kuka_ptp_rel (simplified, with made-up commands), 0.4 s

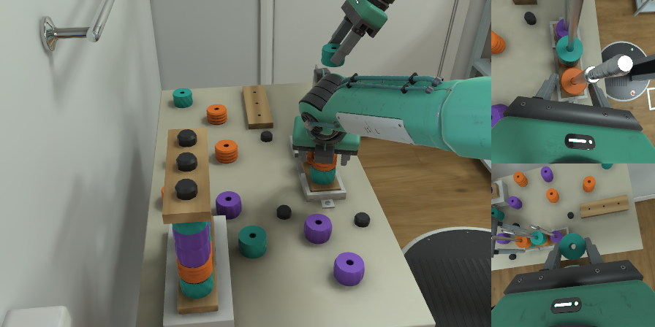R joints 118 31 -110 130 -108 72 96, 503 -73 199, 53 7 -85, 12 -99 0, 46. L joints 106 45 -122 109 122 -44 125, 533 125 75, -8 -53 -85, -99 15 0, 64. Torso joints 527. Base. Camera 645 881 616, 4 -80 -59, -100 -4 -2

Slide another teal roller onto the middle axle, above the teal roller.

R: PTP_REL {A1 1.16, A2 -9.32, A3 4.75, A4 -8.64, A5 6.23, A6 2.04, A7 -0.54}
R: GRIP(36.7)
L: PTP_REL {A1 -0.47, A2 7.40, A3 0.09, A4 -2.44, A5 2.02, A6 -5.58, A7 -8.96}
